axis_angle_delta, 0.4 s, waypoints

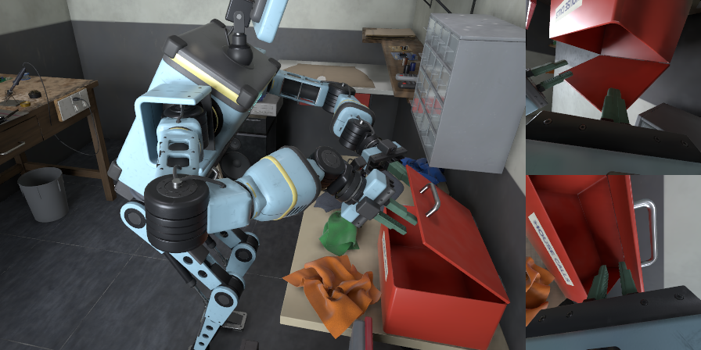R 573 -327 204, 86 2 -51, 51 -1 86, 21. L 596 -161 215, 66 -73 -19, 74 67 0, 0. Base. Camera 430 -1013 672, -19 85 -49, 97 22 0

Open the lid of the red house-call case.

right position: 2.3 0.0 0.8; rotation: -0.01 -1.00 0.04 1.7
left position: 0.0 0.0 0.0; rotation: -0.22 -0.93 0.30 0.1; gripper: 0.0
base: 0.0 0.0 0.0
